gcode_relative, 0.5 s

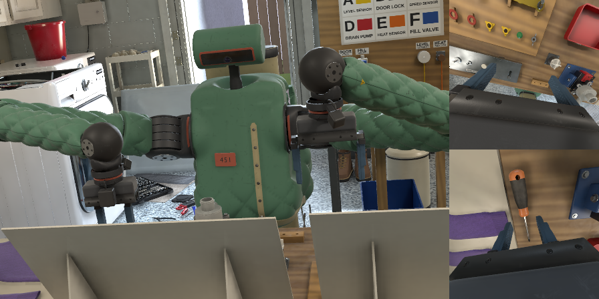R 675 -213 79, 0 0 -100, -9 100 0, 49. L 723 260 195, 0 0 -100, 0 -100 0, 110. Camera 1869 259 584, -95 -17 -27, -14 98 -12

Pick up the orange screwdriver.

T1 G91 G1 X-0.8 Y-0.1 Z-0.4 A0.1 B-0.2 C-1.5 S49.0
T2 G91 G1 X0.0 Y0.1 Z0.0
